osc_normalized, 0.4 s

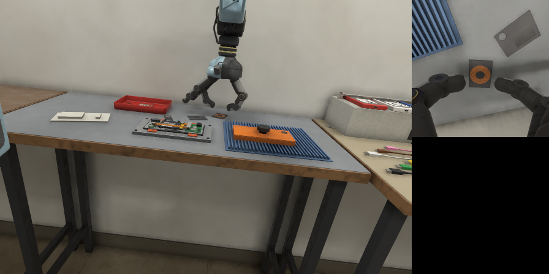R 684 -517 33, -1 1 -100, 56 83 0, 43, tips 0 -35 158, 30 124 157, 0 32 160, -30 124 157. Camera -128 -285 254, 90 -21 -37, -19 -98 10

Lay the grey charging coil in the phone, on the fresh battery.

[0.006, -0.006, -0.041, 0.000, 0.000, 0.000, 0.43, 0.000, 0.000, 0.000, 0.000, 0.000, 0.000, 0.000, 0.000, 0.000, 0.000, 0.000, 0.000]
